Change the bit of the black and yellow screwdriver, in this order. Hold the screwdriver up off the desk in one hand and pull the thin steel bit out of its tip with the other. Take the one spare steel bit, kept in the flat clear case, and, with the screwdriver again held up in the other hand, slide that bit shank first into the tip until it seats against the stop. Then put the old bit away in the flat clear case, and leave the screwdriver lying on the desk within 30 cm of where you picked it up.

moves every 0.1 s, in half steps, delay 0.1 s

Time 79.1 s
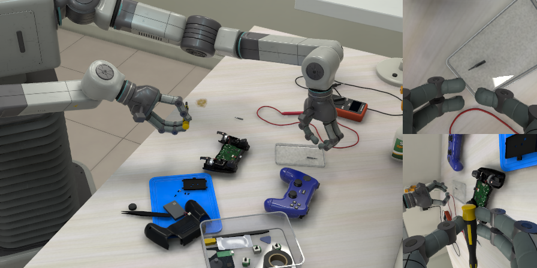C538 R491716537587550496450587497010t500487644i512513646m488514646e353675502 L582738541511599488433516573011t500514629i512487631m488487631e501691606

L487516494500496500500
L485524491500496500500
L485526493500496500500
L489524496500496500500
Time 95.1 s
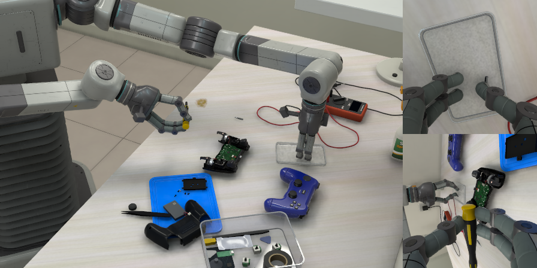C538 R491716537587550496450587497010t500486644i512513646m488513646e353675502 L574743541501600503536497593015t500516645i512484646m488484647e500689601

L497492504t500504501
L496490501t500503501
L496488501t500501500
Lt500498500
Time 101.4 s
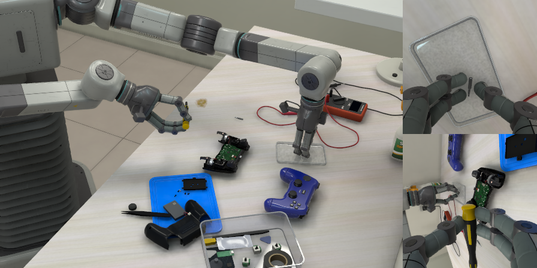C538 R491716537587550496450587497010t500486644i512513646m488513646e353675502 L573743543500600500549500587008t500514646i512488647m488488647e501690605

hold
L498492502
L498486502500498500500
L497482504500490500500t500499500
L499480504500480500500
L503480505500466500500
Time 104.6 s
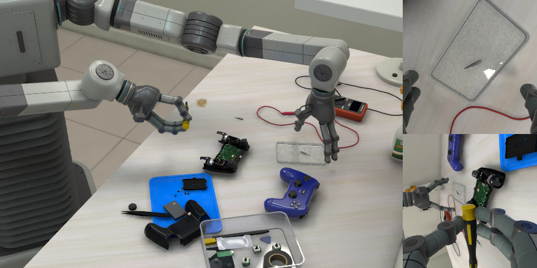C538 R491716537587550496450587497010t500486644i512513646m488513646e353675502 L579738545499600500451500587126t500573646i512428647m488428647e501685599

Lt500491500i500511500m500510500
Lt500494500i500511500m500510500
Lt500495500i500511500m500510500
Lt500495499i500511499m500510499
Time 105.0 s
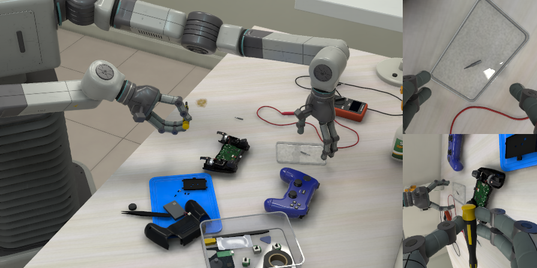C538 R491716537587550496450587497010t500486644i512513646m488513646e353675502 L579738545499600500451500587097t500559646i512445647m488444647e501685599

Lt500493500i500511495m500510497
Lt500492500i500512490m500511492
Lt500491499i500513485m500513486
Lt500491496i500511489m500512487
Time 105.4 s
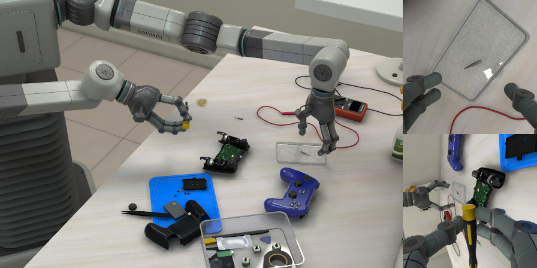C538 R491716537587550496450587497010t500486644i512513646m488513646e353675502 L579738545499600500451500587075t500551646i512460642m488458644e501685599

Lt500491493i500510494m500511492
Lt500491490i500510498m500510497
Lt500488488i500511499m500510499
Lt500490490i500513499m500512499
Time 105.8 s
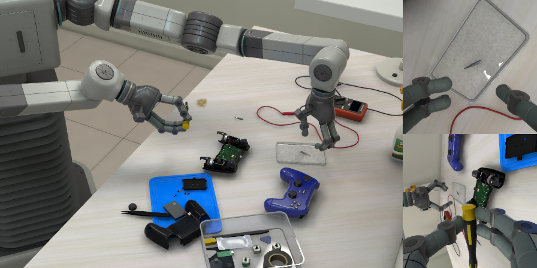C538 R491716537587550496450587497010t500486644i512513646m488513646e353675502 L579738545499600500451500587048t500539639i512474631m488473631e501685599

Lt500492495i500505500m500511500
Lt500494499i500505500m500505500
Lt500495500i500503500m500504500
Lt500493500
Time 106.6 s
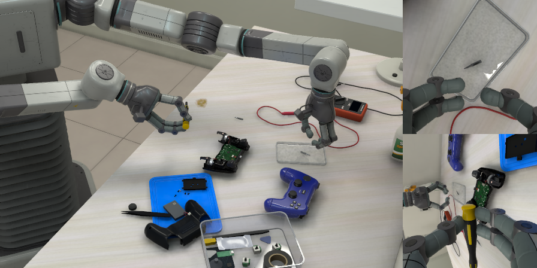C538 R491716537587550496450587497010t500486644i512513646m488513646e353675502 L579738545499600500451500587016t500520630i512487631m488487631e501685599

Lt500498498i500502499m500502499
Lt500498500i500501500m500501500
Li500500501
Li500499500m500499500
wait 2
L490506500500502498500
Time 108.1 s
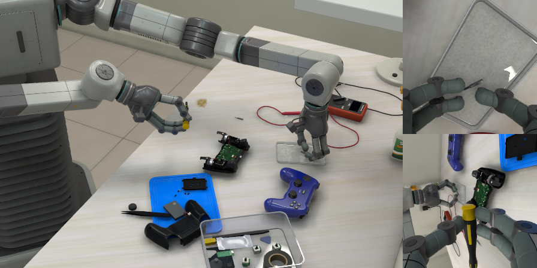C538 R491716537587550496450587497010t500486644i512513646m488513646e353675502 L576747543500600500457500590011t500514630i512487630m488487630e500690601

L495498503
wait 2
Lt500497500i500502500m500503500
Lt500495500i500505500m500505500
L496500501
Lt500496500i500505500m500505500
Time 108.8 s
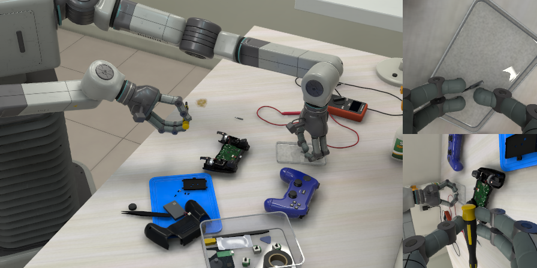C538 R491716537587550496450587497010t500486644i512513646m488513646e353675502 L576748543500600500457500590008t500513629i512488630m488488630e500690601

L495498503t500497500i500504500m500504500
Lt500497501i500504501m500504501
Lt500499499i500502499m500502499
Lt500491494i500508496m500508496
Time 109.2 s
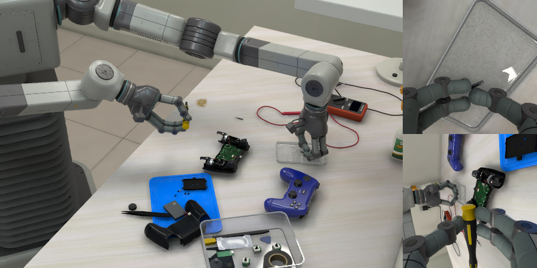C538 R491716537587550496450587497010t500486644i512513646m488513646e353675502 L575748543500600500457500590000t500507629i512494630m488494630e500690601

Lt500485488i500513491m500513491
Lt500484488i500514491m500514491
Lt500487491i500511493m500510494
L495494503i500512493
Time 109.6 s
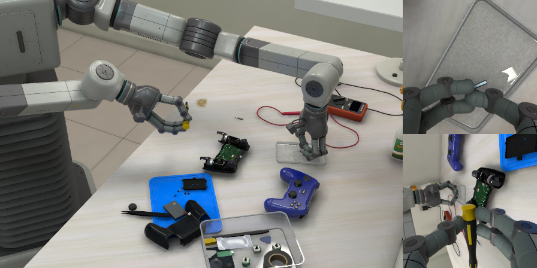C538 R491716537587550496450587497010t500486644i512513646m488513646e353675502 L576748543500600500457500590000t500503627i512496629m488499628e500690601

L495488503t500487491m500510495
L493480503t500487490i500513493m500510494
L481464505t500486489i500514492m500511493
L466448510498502500500t500485488i500514491m500511492
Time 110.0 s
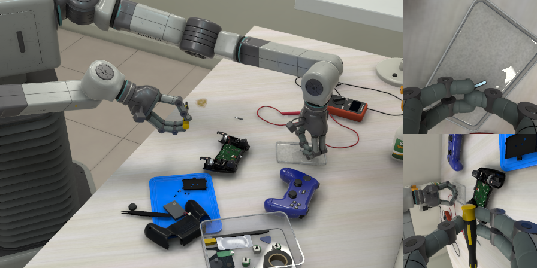C538 R491716537587550496450587497010t500486644i512513646m488513646e353675502 L575747543500600500457500590000t500503628i512496629m488500629e500690602

L450438518498510500500i500515491m500512492
L439440524500524502500t500484487i500515490
L436454527499544504500
L440470528499564506500
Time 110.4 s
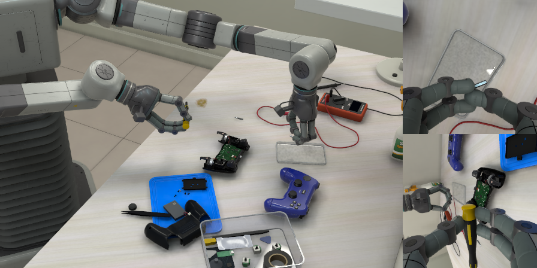C538 R491716537587550496450587497010t500486644i512513646m488513646e353675502 L566735546500600500465500593000t500503628i512497630m488500629e501689615

L444482529499578508500
L444486529496584509500
L444488531494584509500
L443486533493586507500e499414553
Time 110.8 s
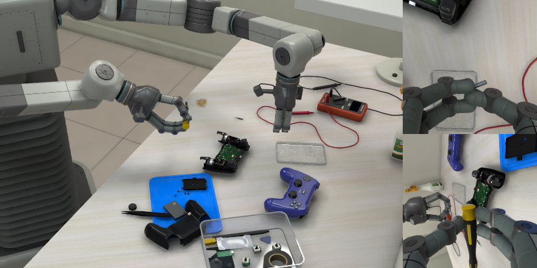C538 R491716537587550496450587497010t500486644i512513646m488513646e353675502 L556731551497600500509501600000t500503628i512497630m488500629e501683628

L444486531493584507500e491374541
L446486529493582507500e487382526
L447484533489582506500e481414527
L446490531488584508500
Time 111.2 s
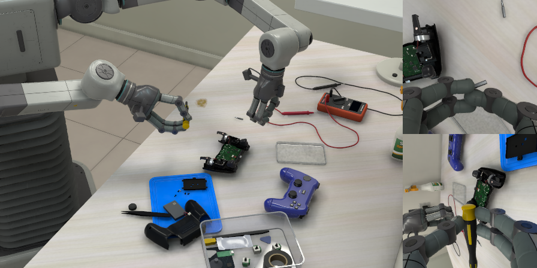C538 R491716537587550496450587497010t500486644i512513646m488513646e352675502 L544730556491600500566506575000t500503628i512497630m488500629e499657637

L446486529486584508500
L446488529486584508500
R496496501 L446488531487584506500
L444488531485584505500
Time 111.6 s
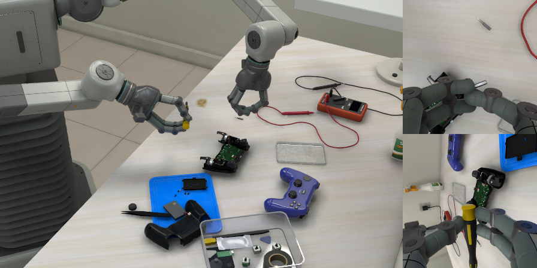C538 R491716537587550496450587497010t500486644i512513646m488513646e353675502 L531727563484599498598516514000t500503628i512497630m488500629e494646644

L446486527483584505500
R498496502 L444486527483586505500
L446488529483584505500
L446488529481582507500
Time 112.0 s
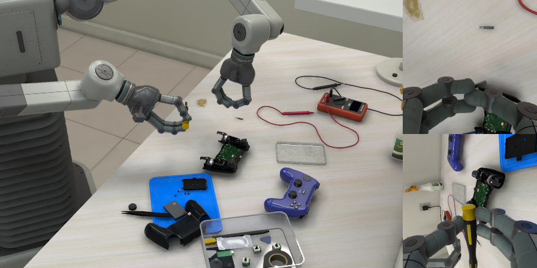C538 R491716537587550496450587497010t500486644i512513646m488513646e352675502 L520725569480598497586517452000t500503628i512497630m488500629e489640651

L446488527479582506500
L446488527479582504500e482506531
L446488527477582504500
L444488529477582506500
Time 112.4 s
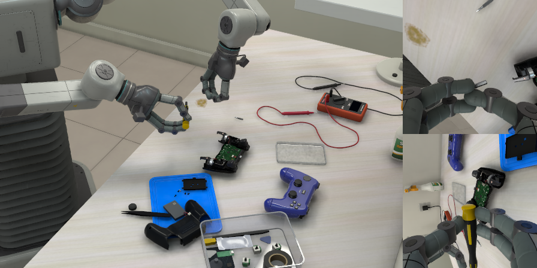C538 R491716537587550496450587497010t500486644i512513646m488513646e353675502 L508724574474597497542508410000t500503628i512497630m488500629e484639658

L446488529475582506500
L446488527473582503500
L452488516477570504500
L461490503481556503500
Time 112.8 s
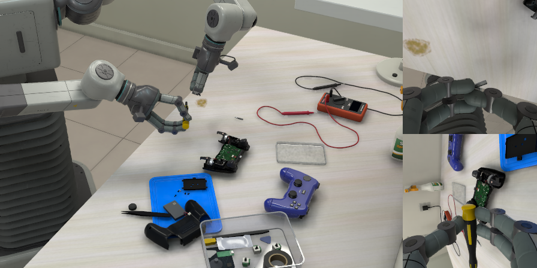C538 R491716537587550496450587497010t500486644i512513646m488513646e353675502 L497722580469595496482490402000t500503628i512497630m488500629e478639666

L473492481487538502500
L486492465493520503500
L495494460
L498494465
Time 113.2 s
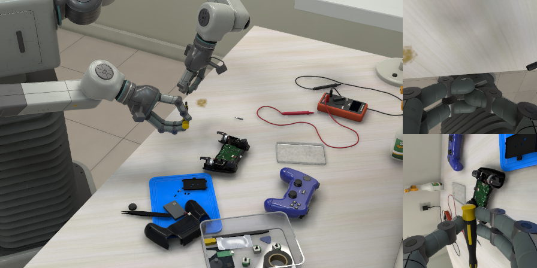C538 R491716537587550496450587497010t500486644i512513646m488513646e353675502 L491720577466594496455480413000t500503628i512497630m488500629e480642665

L496494477
L496494487
L497496495498500498500
hold
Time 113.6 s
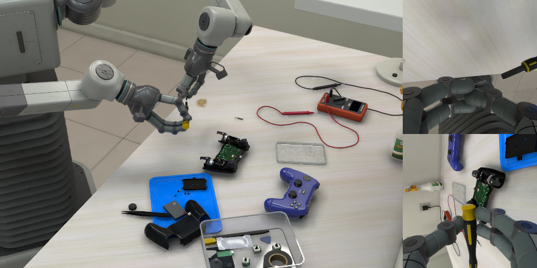C538 R491716537587550496450587497010t500486644i512513646m488513646e353675502 L491720571466594496455480413000t500503628i512497630m488500629e484644662

hold
hold
hold
L500498500
hold
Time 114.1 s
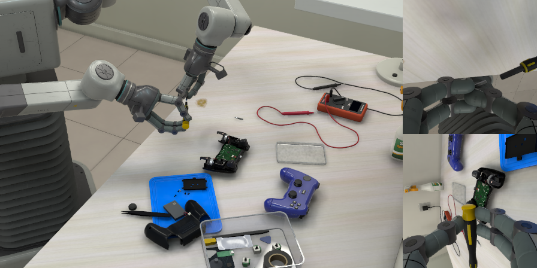C538 R491716537587550496450587497010t500486644i512513646m488513646e353675502 L491720571466594496454480413000t500503628i512497630m488500629e484644662

L500498502
hold
hold
hold
L496494497502498500500
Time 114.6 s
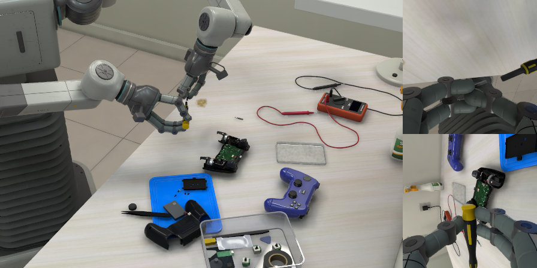C538 R491716537587550496450587497010t500486644i512513646m488513646e353675502 L491720571466594496454480413000t500503628i512497630m488500629e484644662

L495494493502496500500
L495494491502496500500
L496494489
L495494491500498498500e514518488
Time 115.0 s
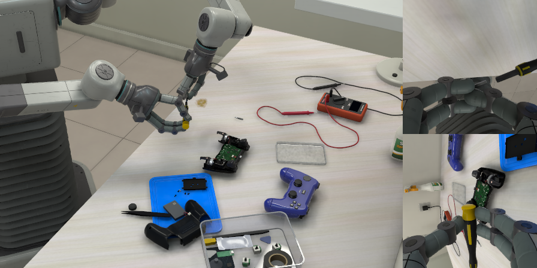C538 R491716537587550496450587497010t500486644i512513646m488513646e353675502 L491720569466594496456481412000t500503628i512497630m488500629e485645661

L497496493e512514492
L497496495
hold
hold
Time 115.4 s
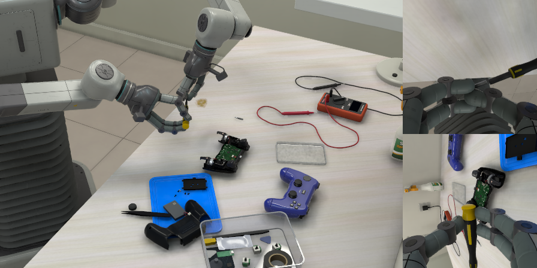C538 R491716537587550496450587497010t500486644i512513646m488513646e353675502 L491720568467594496457481412000t500503628i512497630m488500629e486646660

hold
hold
L498494502
hold
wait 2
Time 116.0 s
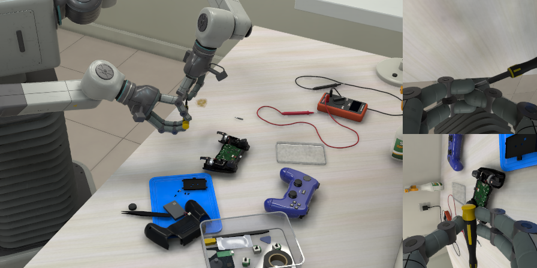C538 R491716537587550496450587497010t500486644i512513646m488513646e353675502 L491719567467594496457481412000t500503628i512497630m488500629e486646660

hold
L496496499
hold
L496496497
hold
L498498498
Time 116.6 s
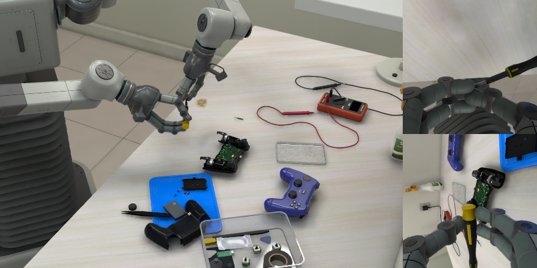C538 R491716537587550496450587497010t500486644i512513646m488513646e353675502 L491719567467594496457481412000t500503628i512497630m488500629e486647659

hold
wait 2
L498496500
L497496495
L497496491
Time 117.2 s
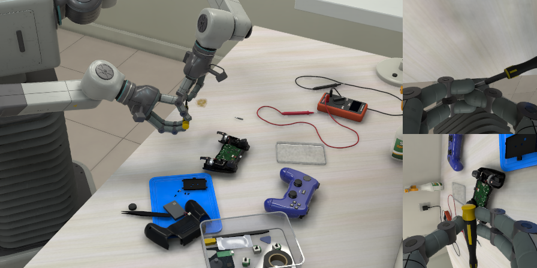C538 R491716537587550496450587497010t500486644i512513646m488513646e353675502 L491719566467594496457481412000t500503628i512497630m488500629e487647659

L498496489
L497496491
L497496493
L497496493
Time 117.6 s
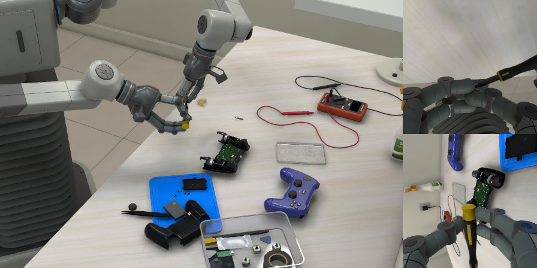C538 R491716537587550496450587497010t500486644i512513646m488513646e353675502 L491719564467594496457481412000t500503628i512497630m488500629e488648657

L497496491t500501500i500501500m500497501
hold
Lt500484487i500516490m500513491
R498496502500500500500 L498496502t500493495i500507496m500506496
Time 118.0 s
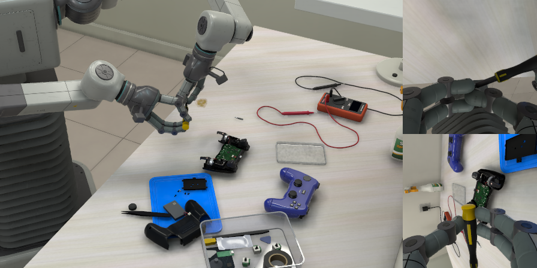C538 R491716536587550496450586497010t500486644i512513646m488514646e352675502 L491719563467594497457482412000t500503628i512497630m488497630e489649656

Lt500484486i500516489m500514490
Lm500513491
hold
hold
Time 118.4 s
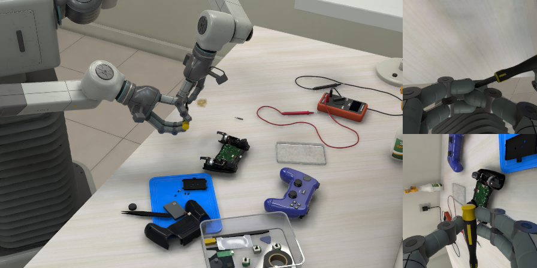C538 R491716537586550496450586497010t500486644i512513646m488514646e353675502 L491719563467594496457481412000t500502628i512496630m488501628e489649656

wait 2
Lt500487488i500513491m500509493
Lt500497495i500504496m500499498
Lt500508501i500493500m500489502
Lt500512502i500490501m500487502
Lt500513503i500488502
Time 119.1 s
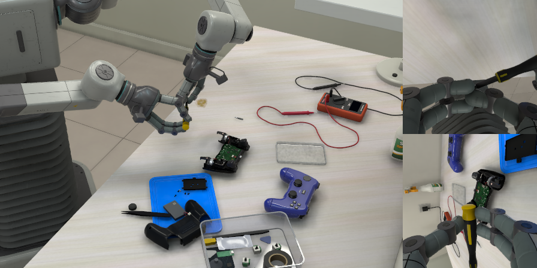C538 R491716536586550495450586497010t500486644i512513646m488513646e353675502 L491719563467594496457481412000t500505627i512495629m488496629e489649656

Lt500512503i500494501
Lt500503500
Lt500499500
hold
hold
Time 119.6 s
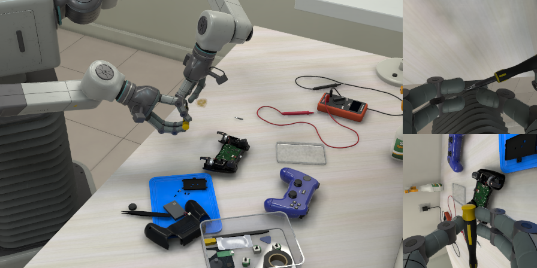C538 R491716537586550496450586497010t500486644i512513646m488513646e353675502 L491719563467594496457481412011t500515630i512486631m488487631e489649656

L497496508
L497496518
L496498532
L498500546
L499500561
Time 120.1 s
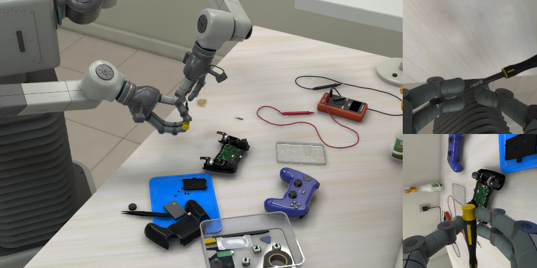C538 R491716537586550496450586497010t500486644i512513646m488513646e353675502 L491719565467594496457481412011t500514630i512486631m488487631e487647659

L501500565502496500500
L510504559505486497500
L523510543509476494500
L537514523514462488500
